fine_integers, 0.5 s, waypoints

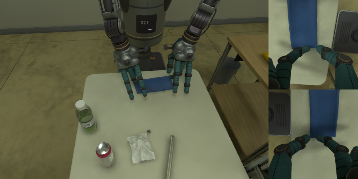R 615 -124 52, -3 26 -97, 100 8 -1, 21, tips 0 -26 232, 37 164 207, 0 23 234, -37 160 211. L 597 106 51, 1 -26 -97, -100 -8 1, 21, tips 0 26 232, 37 -164 207, 0 -24 234, -37 -164 207. Camera 1347 -172 771, -66 4 -75, 7 100 -1
61458,-12386,5198,-19935,-21498,-2457,2096,0,-2589,23177,3685,16400,20653,0,2337,23437,-3685,15985,21055,59710,10556,5126,21670,-19877,2729,2092,0,2571,23194,3685,-16411,20667,0,-2351,23442,-3685,-16375,20714

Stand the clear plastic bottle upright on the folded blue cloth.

61360,-12352,11984,-19933,-21506,-2435,2002,0,-2620,23159,3685,16369,20684,0,2241,23430,-3685,16282,20744,59632,10595,11911,21665,-19882,2698,2041,0,2557,23202,3685,-16457,20625,0,-2395,23480,-3685,-16417,20700
